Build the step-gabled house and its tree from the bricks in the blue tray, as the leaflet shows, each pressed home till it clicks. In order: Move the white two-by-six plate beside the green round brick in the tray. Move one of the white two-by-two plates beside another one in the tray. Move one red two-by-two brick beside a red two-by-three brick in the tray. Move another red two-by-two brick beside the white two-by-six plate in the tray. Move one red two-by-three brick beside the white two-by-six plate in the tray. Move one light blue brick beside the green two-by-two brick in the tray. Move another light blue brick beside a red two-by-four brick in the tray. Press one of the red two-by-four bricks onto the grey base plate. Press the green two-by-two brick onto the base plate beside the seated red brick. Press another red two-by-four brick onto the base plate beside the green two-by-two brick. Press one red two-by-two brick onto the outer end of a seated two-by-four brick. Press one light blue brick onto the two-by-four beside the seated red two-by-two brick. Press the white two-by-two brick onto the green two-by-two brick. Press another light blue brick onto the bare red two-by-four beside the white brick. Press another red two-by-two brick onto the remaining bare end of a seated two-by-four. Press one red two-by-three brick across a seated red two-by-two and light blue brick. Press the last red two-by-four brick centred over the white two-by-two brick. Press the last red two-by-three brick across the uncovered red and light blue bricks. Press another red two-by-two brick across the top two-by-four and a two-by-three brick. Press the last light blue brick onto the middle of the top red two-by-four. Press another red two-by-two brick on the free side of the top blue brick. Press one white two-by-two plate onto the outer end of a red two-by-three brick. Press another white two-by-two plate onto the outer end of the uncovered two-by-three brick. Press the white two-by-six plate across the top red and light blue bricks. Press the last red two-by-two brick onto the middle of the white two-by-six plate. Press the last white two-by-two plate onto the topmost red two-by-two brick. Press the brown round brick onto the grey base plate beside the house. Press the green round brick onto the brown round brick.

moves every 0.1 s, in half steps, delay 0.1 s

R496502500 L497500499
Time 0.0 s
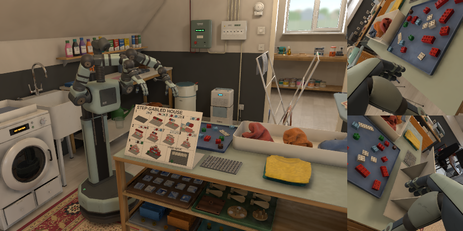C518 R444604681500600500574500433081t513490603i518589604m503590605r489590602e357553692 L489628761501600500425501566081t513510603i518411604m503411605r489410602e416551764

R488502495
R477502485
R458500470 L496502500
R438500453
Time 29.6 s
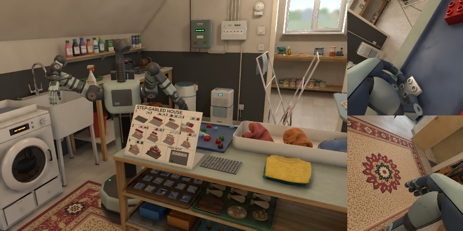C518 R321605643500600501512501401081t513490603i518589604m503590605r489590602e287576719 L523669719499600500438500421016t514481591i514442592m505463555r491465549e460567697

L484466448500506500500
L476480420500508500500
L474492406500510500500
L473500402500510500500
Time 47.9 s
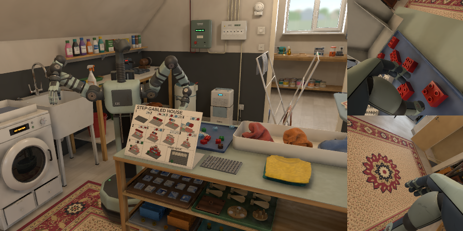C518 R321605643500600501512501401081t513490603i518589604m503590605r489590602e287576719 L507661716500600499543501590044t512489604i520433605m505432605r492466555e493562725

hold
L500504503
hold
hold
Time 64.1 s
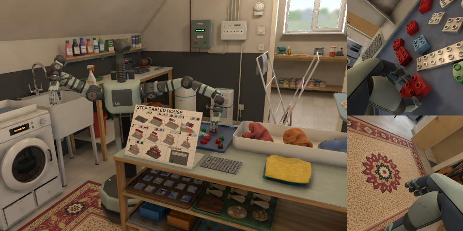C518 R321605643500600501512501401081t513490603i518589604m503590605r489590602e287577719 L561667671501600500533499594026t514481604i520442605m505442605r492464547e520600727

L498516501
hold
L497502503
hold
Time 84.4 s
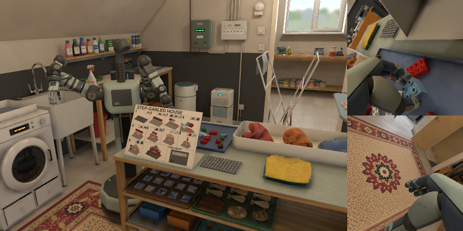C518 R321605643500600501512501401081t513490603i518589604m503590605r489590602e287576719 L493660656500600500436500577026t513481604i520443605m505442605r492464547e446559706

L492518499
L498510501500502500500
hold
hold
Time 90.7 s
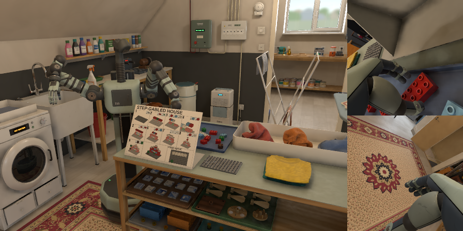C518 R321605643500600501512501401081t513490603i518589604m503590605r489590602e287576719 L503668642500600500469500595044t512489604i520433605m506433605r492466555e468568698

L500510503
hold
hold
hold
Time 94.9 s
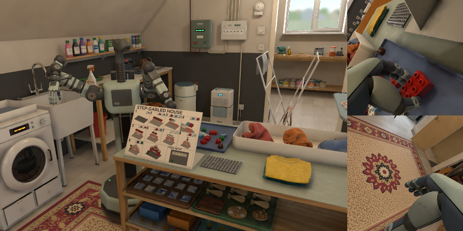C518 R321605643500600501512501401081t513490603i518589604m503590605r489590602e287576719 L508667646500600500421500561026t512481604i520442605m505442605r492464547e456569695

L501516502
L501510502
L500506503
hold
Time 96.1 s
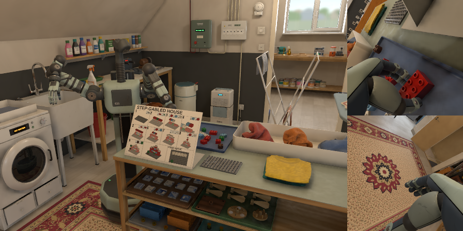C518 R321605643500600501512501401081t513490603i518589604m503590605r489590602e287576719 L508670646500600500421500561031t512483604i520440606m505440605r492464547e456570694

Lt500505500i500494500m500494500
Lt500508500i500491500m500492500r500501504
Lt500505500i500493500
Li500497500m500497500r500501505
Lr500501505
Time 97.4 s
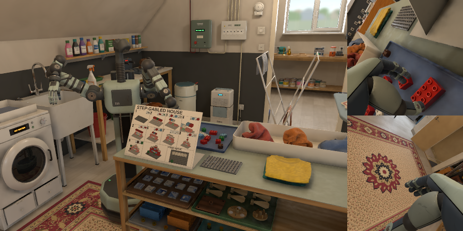C518 R321605643500600501512501401081t513490603i518589604m503590605r489590602e287576719 L508654646500600500419500558044t512489604i520432606m505432605r492466555e453562702

L505404517500476500500
L509408529500476500500
L516416542500476500500e471472546
L520432554500476500500
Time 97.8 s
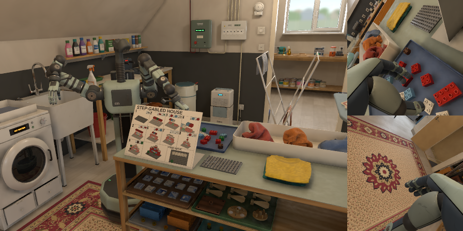C518 R321605643500600501512501401081t513490603i518589604m503590605r489590602e287576719 L510634652500600499410500543044t512489604i520432606m505432605r492466555e447554712

L523452562502478499500
L521470561502482499500
L518484554501486502500
L514494541501490502500
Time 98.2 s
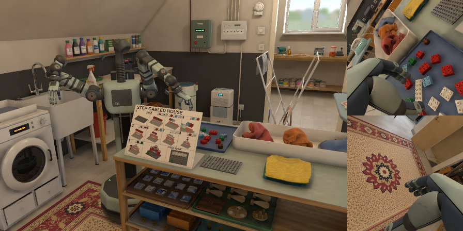C518 R321605643500600501512501401081t513490603i518589604m503590605r489590602e287576719 L515626664500600500405500530044t512489604i520432606m505432605r492466555e444551719

L511500528500492500500
L505502517
L502502509
hold
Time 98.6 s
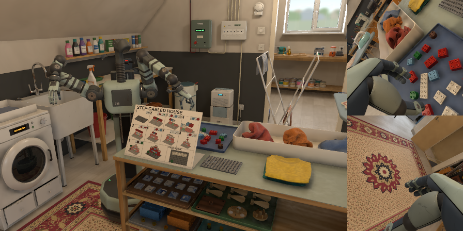C518 R321605643500600501512501401081t513490603i518589604m503590605r489590602e287576719 L516626668500600500404500526044t512489604i520432606m505432605r492466555e444550721

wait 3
R500500503 L500500503
R500494503e503488500 L500494503e498492501
R500482503e503476500 L501482502e497482500
R500470503e503464500 L501470502e498468501
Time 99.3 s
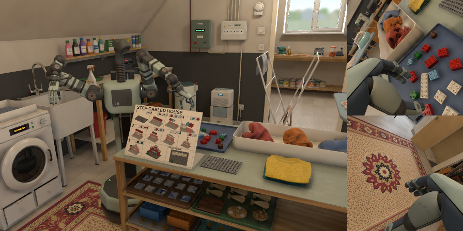C518 R321603643500600501512501401081t513490603i518589604m503590605r489590602e287574719 L516625668500600500404500526044t512489604i520432606m505432605r492466555e444548721

R501460504e504454499 L500460503e498460504
R503450503e507448499 L500450503e497456505
R501450502e507448499 L500450503e497456505
R500456503e504452499 L501456502e500458503
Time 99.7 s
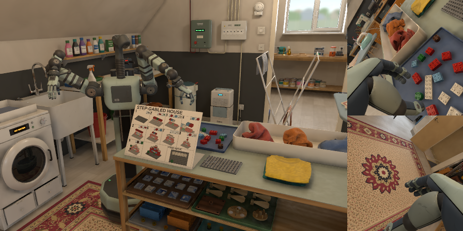C518 R321594643500600501512501401081t513490603i518589604m503590605r489590602e288565719 L516615668500600500404500526044t512489604i520432606m505432605r492466555e443539721

R500462503e503454500 L500462500e498458501
R498462501e503454500 L498462501e498458501
R500460503e503454500 L500460503e498458501
R500460503e503454500 L500460503e500458503
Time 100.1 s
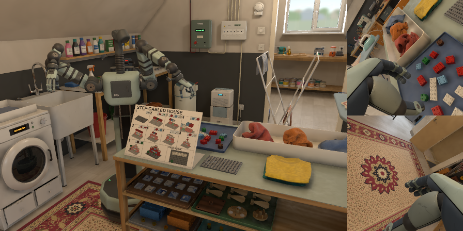C518 R321583643500600501512501401081t513490603i518589604m503590605r489590602e288556719 L516605668500600500404500526044t512489604i520432606m505432605r492466555e443530721

R500462503e503456500 L500462503e498458501
R501460502e504454499 L500462503e498458501
R501460502e504454499 L501460502e500458500
R500462503e503456500 L501462502e500458500
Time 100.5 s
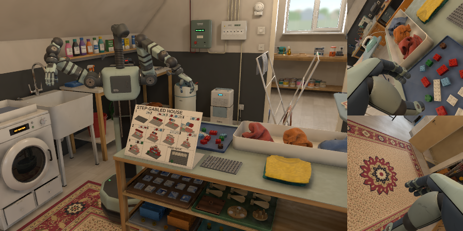C518 R321575643500600501512501401081t513490603i518589604m503590605r489590602e288547719 L516597668500600500404500526044t512489604i520432606m505432605r492466555e443521721

R501462504e502456499 L500462503e500458500
R501466504e499458498 L500468503e502458499
R500478503e499468498 L500478503e502466499
hold
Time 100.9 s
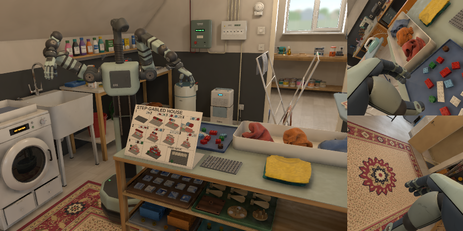C518 R321567644500600501512501401081t513490603i518589604m503590605r489590602e287539719 L516589668500600500404500526044t512489604i520432606m505432605r492466555e444513721

hold
hold
hold
hold
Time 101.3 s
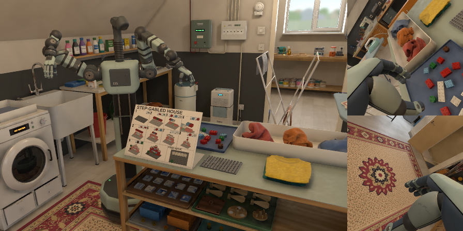C518 R321567643500600501512501401081t513490603i518589604m503590605r489590602e287539719 L516589668500600500404500526044t512489604i520432606m505432605r492466555e444513721

hold
B501498502
B502494505
B504490508
B506487512
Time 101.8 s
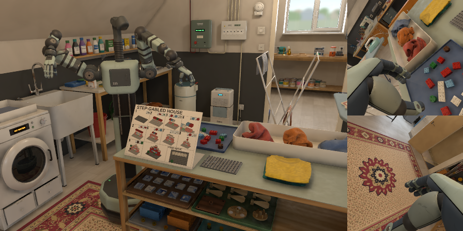C518 R321567642500600501513501401081t513490603i518589604m503590605r489590602e286539716 L516589668500600500403500525044t512489604i520432606m505432605r492466555e442513720

B508483516
B510479519
B512476522
B513472526
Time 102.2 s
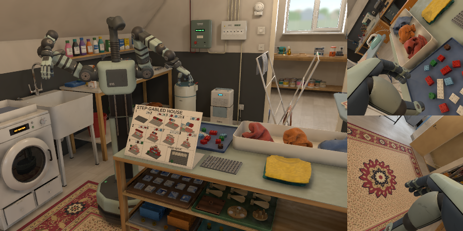C518 R319567633500600501517501402081t513490603i518589604m503590605r489590602e280539705 L513588669500600500402500521044t512489604i520432606m505432605r492466555e436513717

B515468529
B517465532
B518462535
B520459537
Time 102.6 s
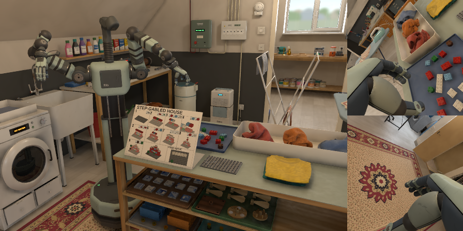C518 R318567618500600501526501404081t513490603i518589604m503590605r489590602e272539685 L507588672500600500401500512044t512489604i520432606m505432605r492466555e427513712

B522456540
B523453543
B524450546
B526447548
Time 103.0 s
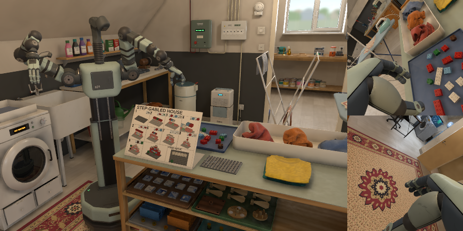C518 R319567598500600501538501408081t513490603i518589604m503590605r489590602e265539657 L500588674500600500400500499044t512489604i520432606m505432605r492466555e414513704

B528446550
B528444551
B529442553
B530440555
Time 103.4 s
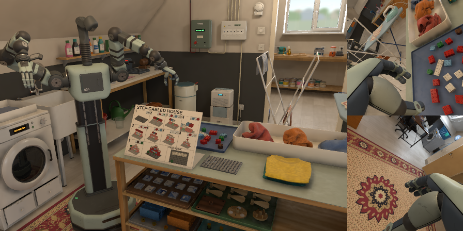C518 R322567572500600501552501414081t513490603i518589604m503590605r489590602e260539622 L490588675500600500401500484044t512489604i520432606m505432605r492466555e401513692

B532439557
B533437558
B533436559
B533435560
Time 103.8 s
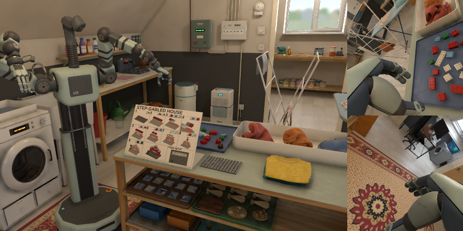C518 R332567545500600501566501425081t513490603i518589604m503590605r489590602e262539583 L479588675500600500406500467044t512489604i520432606m505432605r492466555e388513675

B533435560
B534435561
B534435561
B534434560
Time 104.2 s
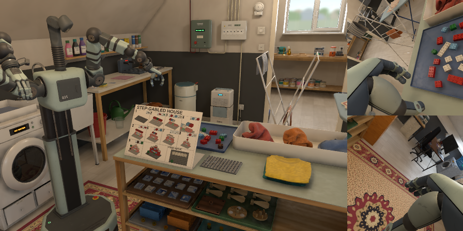C518 R347567518500600501578501438081t513490603i518589604m503590605r489590602e271539543 L467588673500600500413500451044t512489604i520432606m505432605r492466555e379513657

B533434560
B533435560
B533436560
B533436559
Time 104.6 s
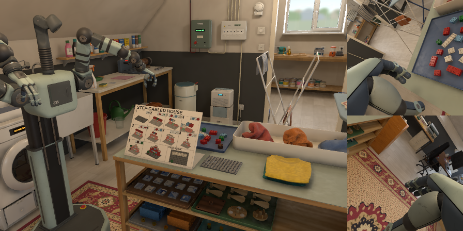C518 R366567494499600501588501453081t513490603i518589604m503590605r489590602e287539505 L457588668500600500423500436044t512489604i520432606m505432605r492466555e372513637

B532437558
B531439557
B530441555
B530442553
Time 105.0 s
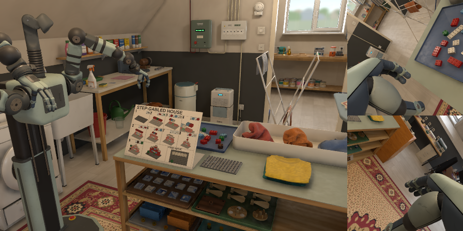C518 R388567475499600500595501469081t513490603i518589604m503590605r489590602e309539473 L448588662500600500436500423044t512489604i520432606m505432605r492466555e370513617

B529444551
B527446549
B525448547
B524451545
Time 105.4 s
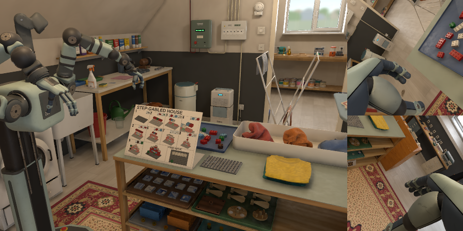C518 R411567461499600500599501484081t513490603i518589604m503590605r489590602e331539447 L441588656500600500448500414044t512489604i520432606m505432605r492466555e370513599

B523454543
B521457540
B519460537
B518463533
